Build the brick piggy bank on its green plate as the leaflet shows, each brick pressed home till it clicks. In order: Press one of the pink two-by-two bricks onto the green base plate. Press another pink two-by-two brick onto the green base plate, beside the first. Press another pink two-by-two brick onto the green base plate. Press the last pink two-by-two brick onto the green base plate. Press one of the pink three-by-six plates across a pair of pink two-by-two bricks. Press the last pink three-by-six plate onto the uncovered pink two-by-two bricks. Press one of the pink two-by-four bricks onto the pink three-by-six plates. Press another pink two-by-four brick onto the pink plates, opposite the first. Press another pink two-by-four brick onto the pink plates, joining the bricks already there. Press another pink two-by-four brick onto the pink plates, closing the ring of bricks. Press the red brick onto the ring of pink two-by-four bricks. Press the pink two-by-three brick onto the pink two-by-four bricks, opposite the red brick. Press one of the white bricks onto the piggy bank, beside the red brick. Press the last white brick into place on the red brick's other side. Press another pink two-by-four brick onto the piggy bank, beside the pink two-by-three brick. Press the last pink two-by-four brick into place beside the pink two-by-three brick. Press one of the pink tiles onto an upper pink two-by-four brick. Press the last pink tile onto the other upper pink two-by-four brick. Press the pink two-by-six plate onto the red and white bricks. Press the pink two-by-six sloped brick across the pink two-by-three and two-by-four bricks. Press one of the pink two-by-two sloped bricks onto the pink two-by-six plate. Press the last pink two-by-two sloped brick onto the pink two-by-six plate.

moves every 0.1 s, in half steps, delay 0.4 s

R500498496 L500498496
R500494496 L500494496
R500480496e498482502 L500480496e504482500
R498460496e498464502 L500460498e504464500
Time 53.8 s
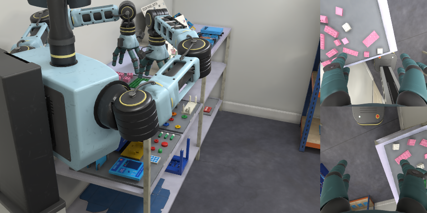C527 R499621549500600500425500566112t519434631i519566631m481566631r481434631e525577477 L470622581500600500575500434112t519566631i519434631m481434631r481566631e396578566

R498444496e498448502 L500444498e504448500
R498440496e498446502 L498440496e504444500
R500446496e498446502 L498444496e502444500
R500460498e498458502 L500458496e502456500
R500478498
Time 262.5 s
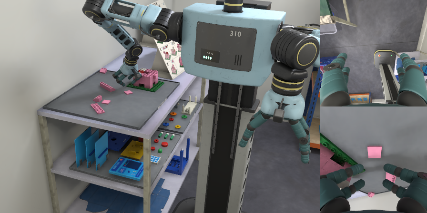C527 R461670645480594529418500443036t519474610i519526610m481526610r481474610e442563585 L565603411500600500410500543112t519566631i519434631m481434631r481566631e633560445

hold
hold
hold
R502518500502502500500
R502536500
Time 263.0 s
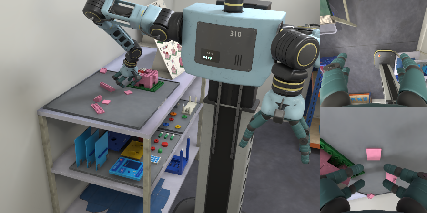C527 R461671645479594529418499443036t519474610i519526610m481526610r481474610e442565585 L565604411500600500410500543112t519566631i519434631m481434631r481566631e633560445

R502548500
R500542500
R502528500
hold
hold
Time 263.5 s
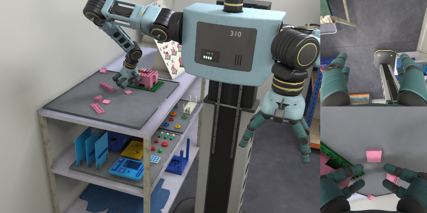C527 R461673645480593530417500444036t519474610i519526610m481526610r481474610e442566586 L565604411500600500410500543112t519566631i519434631m481434631r481566631e633560445

hold
hold
R502500502t500511499i500489499m500489498r500510498
R502494502
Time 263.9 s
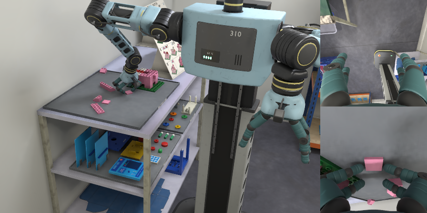C527 R460679645480593530417500444035t519474610i519526610m481526610r481474610e443570588 L565604411500600500410500543112t519566631i519434631m481434631r481566631e633560445

R502492502t500508499m500491499
Rt500499499i500501499m500495499r500505499
Rt500501499i500498498m500499499r500501499
Rt500503498i500496497m500498498r500502498
Rt500506498i500493497m500495497r500504497
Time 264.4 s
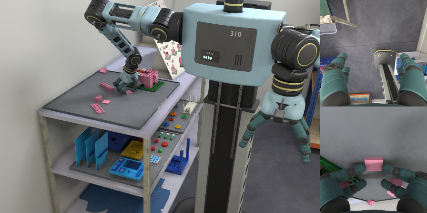C527 R461678645480593529417500444023t519481610i519520610m481520610r481480610e443569588 L565604411500600500410500543112t519566631i519434631m481434631r481566631e633560445

Rm500496498
Rt500503499i500495498m500499500r500501500
Ri500496498m500502501r500499501
hold
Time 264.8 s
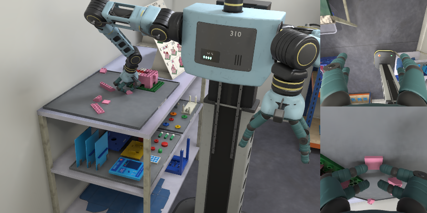C527 R461678645480593530417500444020t519482609i519519609m481515608r481484608e443569588 L565604411500600500410500543112t519566631i519434631m481434631r481566631e633560445

hold
R502498500
hold
R502494502
R502488502
R502470502
R505450503500498500500
R512428514500488500500
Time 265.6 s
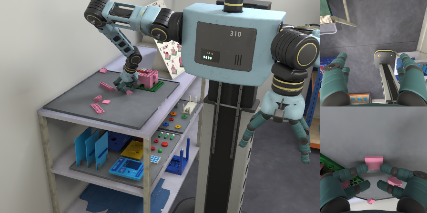C527 R461677645480593530417500444020t519483609i519519609m481514607r481486607e443569588 L565604411500600500410500543112t519566631i519434631m481434631r481566631e633560445

R525414528500474500500i500495498
R547410551500454500500t500503498i500494497m500499499r500501500
R562416567498438500500t500504498m500498499r500501499
R568442570498432500500i500493496r500502499
